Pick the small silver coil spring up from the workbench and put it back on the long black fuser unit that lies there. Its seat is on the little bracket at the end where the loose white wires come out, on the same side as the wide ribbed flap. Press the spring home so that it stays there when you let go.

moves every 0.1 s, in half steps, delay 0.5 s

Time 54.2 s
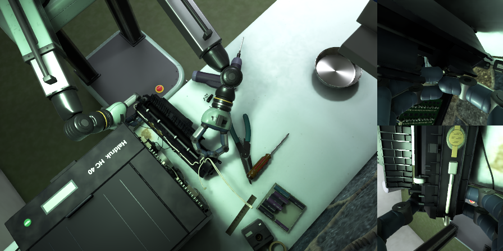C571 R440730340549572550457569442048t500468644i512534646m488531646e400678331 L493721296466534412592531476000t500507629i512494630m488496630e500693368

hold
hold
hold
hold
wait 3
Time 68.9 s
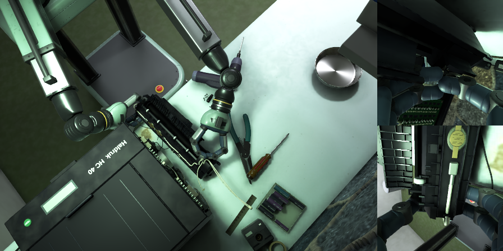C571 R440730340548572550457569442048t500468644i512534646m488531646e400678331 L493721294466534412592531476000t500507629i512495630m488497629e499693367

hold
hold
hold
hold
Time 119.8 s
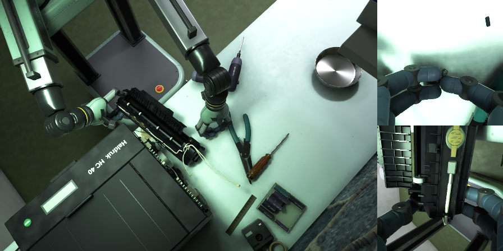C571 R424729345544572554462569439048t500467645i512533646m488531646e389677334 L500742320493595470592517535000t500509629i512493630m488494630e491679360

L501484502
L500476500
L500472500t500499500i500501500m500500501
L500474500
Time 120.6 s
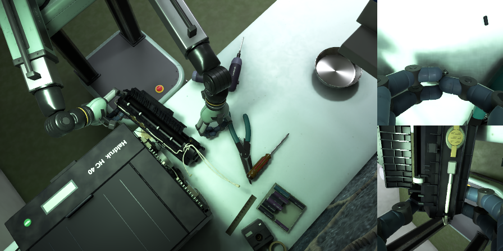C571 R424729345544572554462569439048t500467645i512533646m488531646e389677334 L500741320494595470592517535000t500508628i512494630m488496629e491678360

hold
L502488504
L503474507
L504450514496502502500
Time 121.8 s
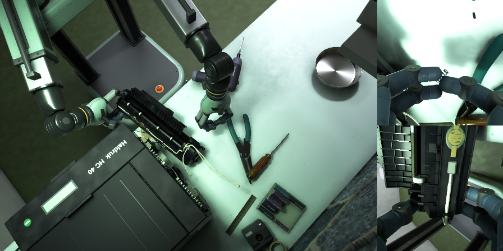C571 R424729345544572554462569439048t500467645i512533646m488531646e389677334 L499727323490593464593522529000t500508629i512494630m488496630e492666367

R505498496502492499500 L463466495455514507500
R505496496502492499500 L458472490453510504500
R505496496502492499500 L452476487452506502500
R503496497 L448482482452502500500
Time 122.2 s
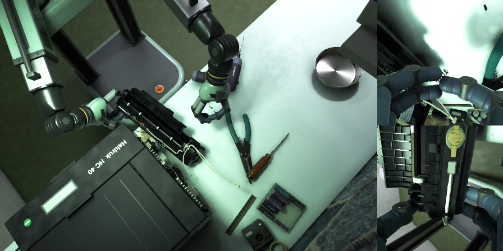C571 R424729344544572555463569439048t500467645i512533646m488531646e389678333 L495719324478582448594532512000t500508629i512494630m488496630e494666377

R503496497502494499500 L444486477452498500500
R502496499 L442492474455494498500
L444496473459492497500
L454498477468492497500
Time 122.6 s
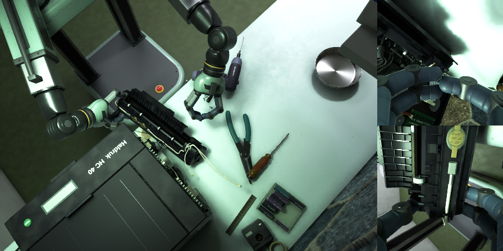C571 R425729343542571556465570438048t500467645i512533646m488531646e391678331 L488714322471566431593536495000t500508629i512494630m488496630e490670385

L467500484477494497500
L482500490
hold
hold
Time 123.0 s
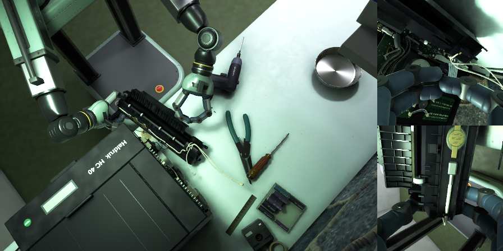C571 R425729343541571558466570438048t500467645i512533646m488531646e392678330 L479711318472546416593533487000t500508629i512494630m488496630e481678390

hold
hold
hold
hold
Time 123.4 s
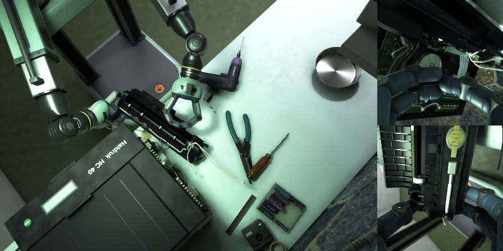C571 R425729343541571558466570437048t500467645i512533646m488531646e392678330 L474711315475536410594530486000t500508629i512494630m488496630e477682390

hold
hold
hold
Rt500533487i500472492m500476493
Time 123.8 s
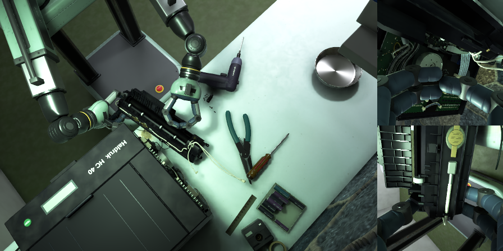C571 R425729343541571558467570437048t500467645i512533646m488531646e392678330 L474711315475536410594530486000t500508629i512494630m488496630e476682390

hold
hold
L509502496500498500500
L519508489
L532516483500496500500
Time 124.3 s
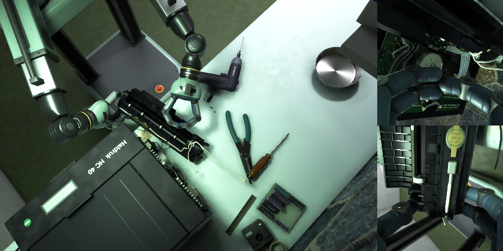C571 R425729343541571558467570437048t500467645i512533646m488531646e392678330 L474711315475536410594530486000t500508629i512494630m488496630e476682390

L540520477
L540520477500496500500
L535516480
L523510487
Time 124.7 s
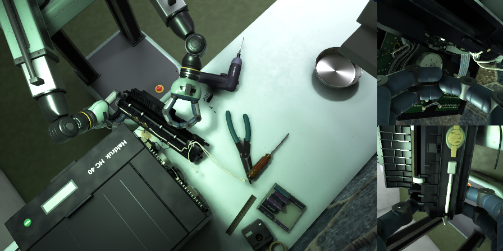C571 R425729343541571558467571437048t500467645i512533646m488531646e392678330 L474711315475536410594530486000t500508629i512494630m488496630e476682390

L513504494
hold
hold
hold
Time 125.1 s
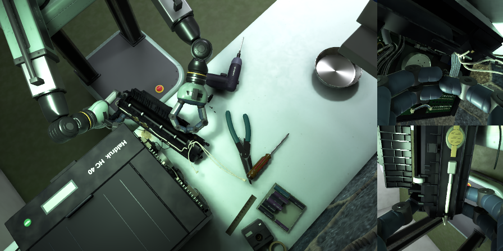C571 R425729343541571558467571437048t500467645i512533646m488531646e392678330 L481715311477536409595530488000t500508629i512494630m488496630e482685386

L502504499
L505510498
L507518497
L509520496
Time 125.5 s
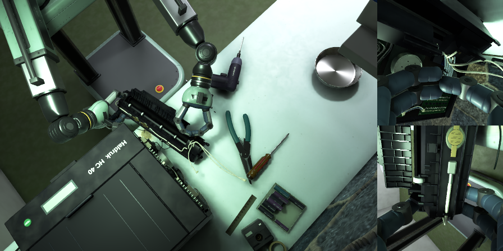C571 R425729343541571558467571437048t500467645i512533646m488531646e392678330 L483716310478536409595530489000t500508629i512494630m488496630e483686385

L506518495
L504516494
L501512493
L501510493
hold
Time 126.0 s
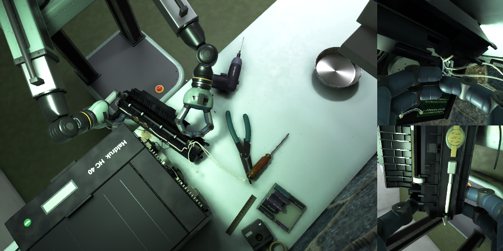C571 R425729343541571558467571437048t500467645i512533646m488531646e392678330 L484718310478536409595530488000t500508629i512494630m488496630e484687385

hold
L500500500
hold
hold
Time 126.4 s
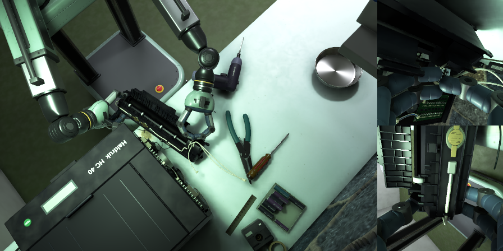C571 R425729343541571558467571437048t500467645i512533646m488531646e392678330 L484721308478536409595530489000t500508629i512494630m488496630e484690383

hold
L500498500
hold
hold
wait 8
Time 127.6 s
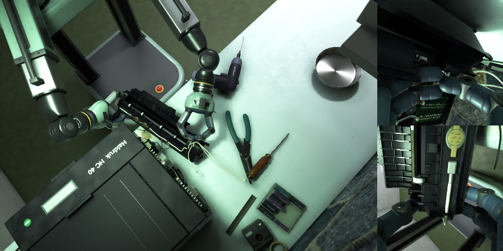C571 R425729343541571558467571437048t500467645i512533646m488531646e392678330 L484721308478536409595530489000t500508629i512494630m488496630e484691383

hold
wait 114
L501498502
L500498504
L501498506
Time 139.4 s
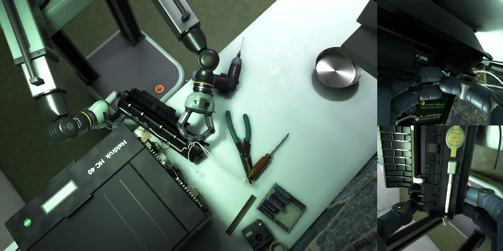C571 R425729343541571558467571437048t500467645i512533646m488531646e392678330 L484721308478536409595530489000t500508629i512494630m488496630e484691383

L499498507
hold
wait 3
L501500502
hold
